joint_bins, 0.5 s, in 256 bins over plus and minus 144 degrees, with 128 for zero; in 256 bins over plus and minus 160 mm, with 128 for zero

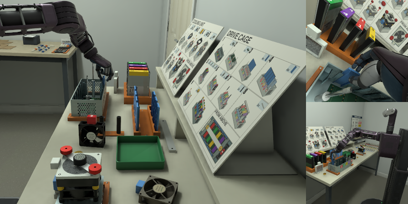R joints 97 -2 -118 77 65 -76 116, 570 65 109, 4 3 -100, 88 -47 2, 17, tips 13 25 104, 20 54 106, 5 54 105, -8 34 53, -18 32 49. Torso joints 650. Base. Camera 244 -1042 458, 43 82 -37, 89 -44 6

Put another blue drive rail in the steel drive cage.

133 129 127 130 132 129 127 54 128 128 128 128 128 128 128 128 128 128 128 129 128 129 129 128 128 128 128
